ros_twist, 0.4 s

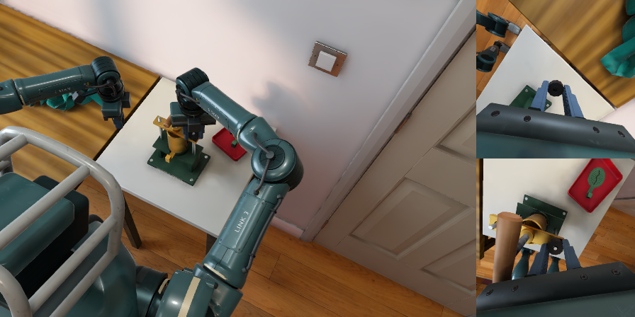R 517 -50 200, 0 0 -100, 43 -90 0, 28. L 535 190 122, 0 0 -100, 93 36 0, 28. Base. Camera -45 -272 1138, 49 8 -87, 30 -95 9

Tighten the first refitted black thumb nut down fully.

right_twist: {linear: {x: 0.003, y: 0.000, z: -0.002}, angular: {x: 0.00, y: 0.00, z: 0.00}}
right_gripper: {position: 0.046}
left_twist: {linear: {x: -0.002, y: -0.053, z: 0.079}, angular: {x: 0.00, y: 0.00, z: -0.06}}
left_gripper: {position: 0.001}
cmd_vel: {linear: {x: 0.000, y: 0.000}, angular: {z: 0.000}}
